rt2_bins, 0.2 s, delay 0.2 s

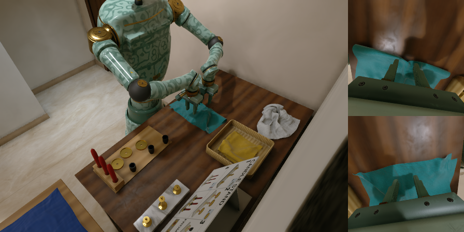R 420 -7 55, 0 1 -100, -100 1 0, 39. L 433 111 56, -1 0 -100, 100 0 -1, 39. Base. Camera 943 -691 897, -48 50 -72, 74 67 -2

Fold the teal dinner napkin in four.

0 130 130 119 128 129 128 157 128 123 120 118 127 128 157 128 128 128
